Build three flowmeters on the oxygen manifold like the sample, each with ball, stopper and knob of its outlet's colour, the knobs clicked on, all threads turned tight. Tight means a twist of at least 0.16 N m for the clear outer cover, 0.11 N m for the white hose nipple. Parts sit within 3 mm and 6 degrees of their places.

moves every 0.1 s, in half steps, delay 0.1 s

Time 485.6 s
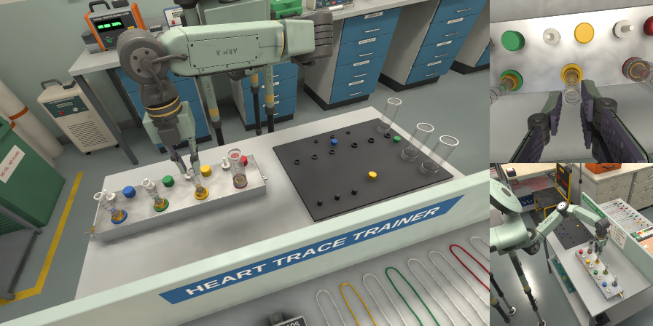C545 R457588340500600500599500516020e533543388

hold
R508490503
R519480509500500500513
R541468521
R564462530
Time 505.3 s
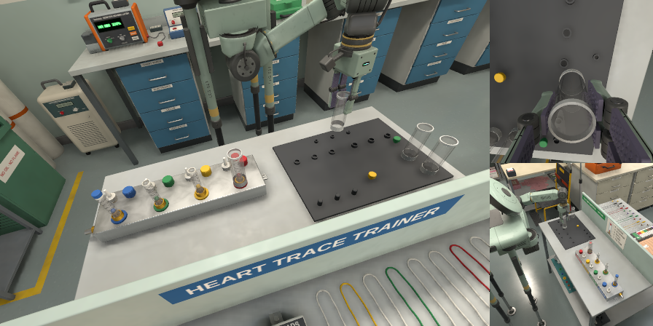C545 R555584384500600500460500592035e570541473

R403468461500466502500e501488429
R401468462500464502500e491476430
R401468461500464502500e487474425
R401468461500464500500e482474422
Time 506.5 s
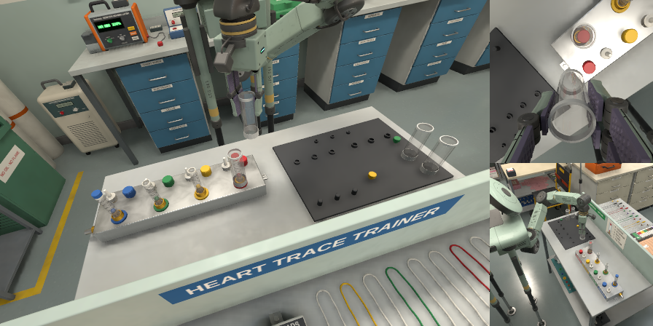C545 R492564360500600501407500537035e556531421

R399496460498462502500e435500419
R397500460498464500500e431500425
R397504460498464500500e425506424
R399504460498462500500e422506431
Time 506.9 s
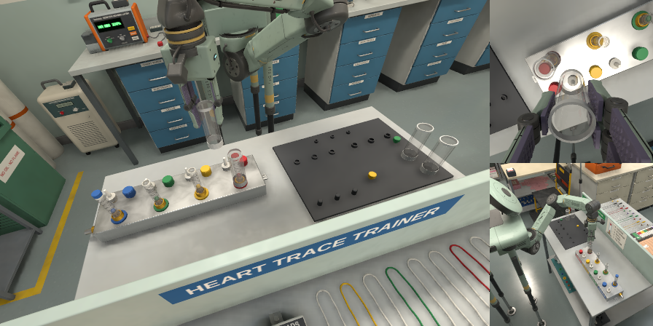C545 R473564353500600501401500514035e542531403

R399504460500462502500e416498443
R395502460500462502500e409502444
R395502460498462502500e405510445
R395504458498462500500e400508454
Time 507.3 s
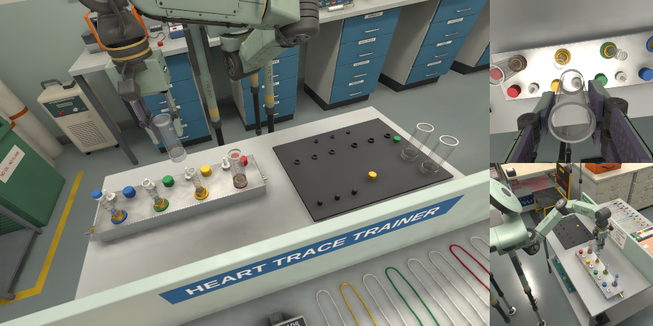C545 R452564344500600501401500487035e524531390

R397506458498462500500
R397504458498464502500
R397502458498464502500
R397502458498462502500
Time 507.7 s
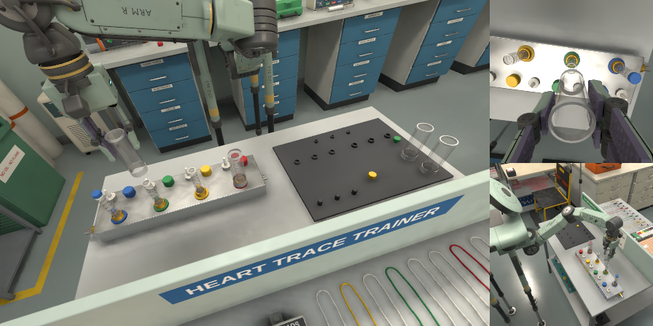C545 R427565335500600501409501458035e502532382

R405504461498464500500
R414506465498470500500
R439508474498478502500
R462508482498486502500
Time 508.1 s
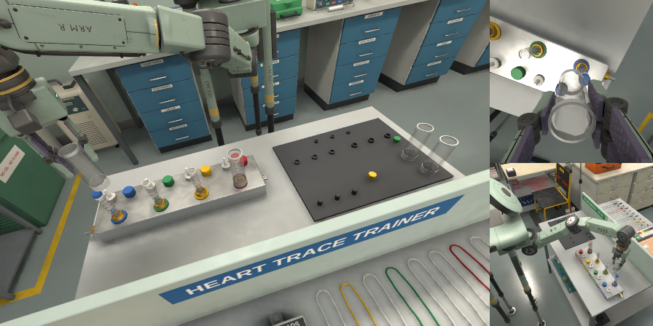C545 R408566328501600501421501438035e476534380

R485504490
hold
hold
hold
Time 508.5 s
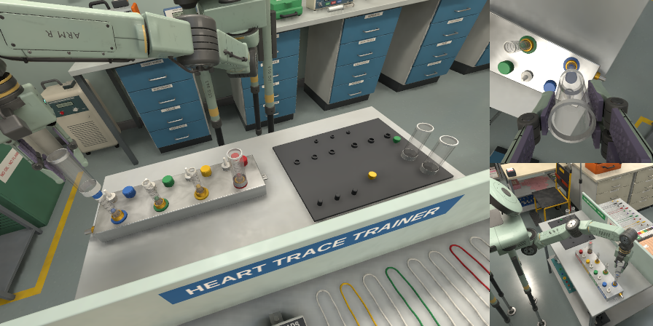C545 R404567326500600500424500435035e470536381

R500534498
R502568498
R502586498500498500500
R502578500
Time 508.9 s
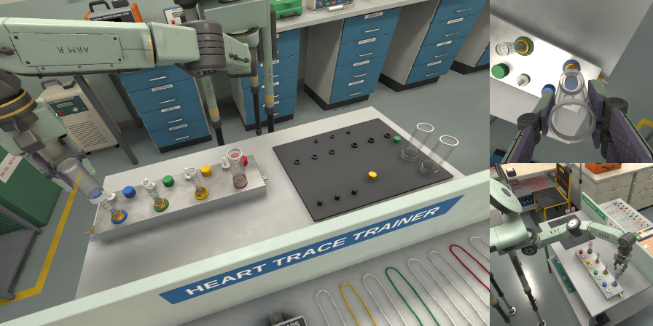C545 R405576326500600500424500435035e473538379

R500566500
R500558500500504500500
R500544500500516500500
R500524500500530500500
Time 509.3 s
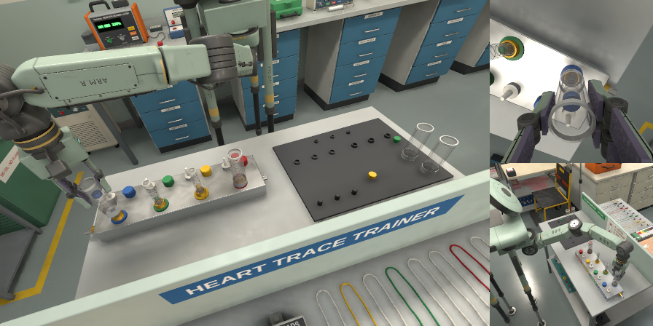C545 R405590326500600500423500436035e478544375

R500510500500536500500
R500508500500538500500
R500508500500538500500
R500506500500538500500
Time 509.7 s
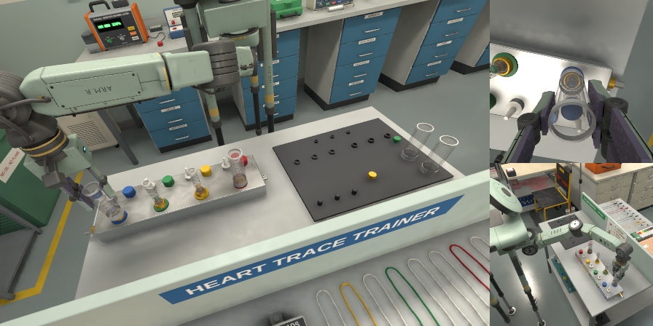C545 R405593326500600500409500458035e479546374

R500504500500538500500
R500504500500538500500
R500504500500540500500
R500504500500536500500
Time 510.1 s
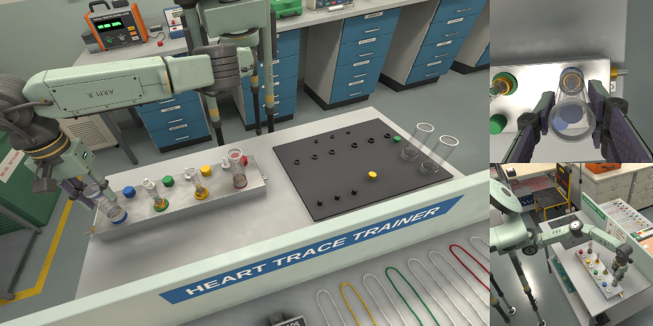C545 R405594326500600500402500481035e480547374

R502502500500522500500
hold
hold
R500502500500546500500
